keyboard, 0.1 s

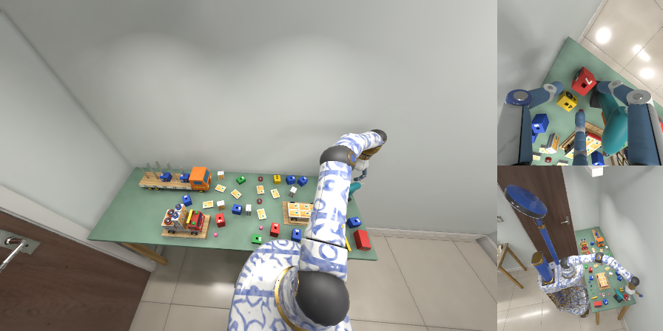R 519 688 532, 0 100 0, 1 0 -100, 61, tips 0 -38 146, 33 19 146, -33 19 146. Base. Camera 799, 0 75 66, 100 0 0

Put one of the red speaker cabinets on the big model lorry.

> f13
